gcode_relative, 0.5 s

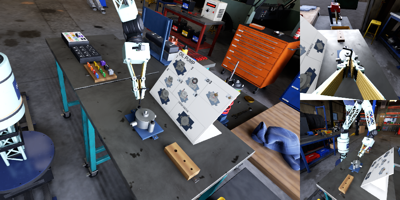R 615 -524 123, -21 -67 -71, -95 30 0, 6. Base. Camera 197 -1081 631, 53 60 -61, 81 -56 16

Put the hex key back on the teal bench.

G91 G1 X-20.6 Y17.5 Z-4.7 A8.3 B-10.6 C9.1 S0.2
